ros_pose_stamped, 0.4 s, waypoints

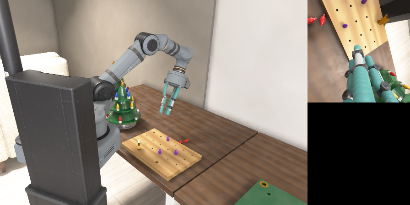R 429 -183 136, -52 13 -84, -85 1 53, 26. Base. Camera -592 -503 664, 85 32 -41, 36 -93 1
pose: {position: {x: 0.4293, y: -0.1828, z: 0.1360}, orientation: {x: 0.663, y: -0.694, z: -0.237, w: 0.149}}
gripper: {position: 0.0259}
base: {forward: 0.0000, left: 0.0000, turn_left: 0.000}

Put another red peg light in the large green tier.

pose: {position: {x: 0.4216, y: -0.2307, z: 0.1077}, orientation: {x: 0.466, y: -0.825, z: -0.218, w: 0.234}}
base: {forward: 0.0000, left: -0.0001, turn_left: 0.000}
